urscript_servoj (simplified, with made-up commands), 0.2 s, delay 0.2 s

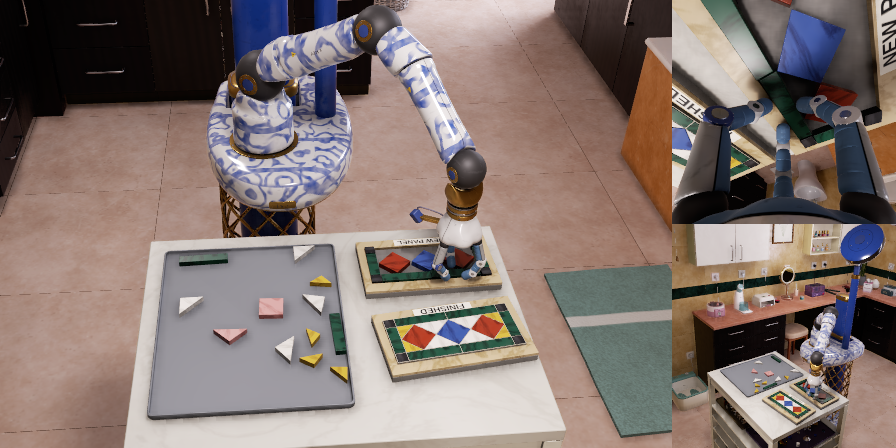R joints -57 52 -21 81 22 51 -94, 454 385 859, -1 1 -100, -55 83 2, 31, tips 0 -24 146, 22 12 147, -20 10 146. Torso joints 547. Base. Camera 1767 33 2001, -79 6 -61, 7 100 1
servoj([-0.9938, 0.9115, -0.3628, 1.4052, 0.3887, 0.8961, -1.6392])
rq_move(198)
set_thumb([0.000, -0.024, 0.146])
set_index([0.022, 0.012, 0.147])
set_middle([-0.020, 0.010, 0.146])
set_torso([0.547])
set_base([0.000, 0.000, 0.0000])

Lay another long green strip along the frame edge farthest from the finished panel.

servoj([-0.9849, 0.9201, -0.3615, 1.3878, 0.3872, 0.9041, -1.6414])
rq_move(194)
set_thumb([0.000, -0.025, 0.147])
set_index([0.022, 0.013, 0.147])
set_middle([-0.022, 0.013, 0.147])
set_base([0.000, 0.000, 0.0005])
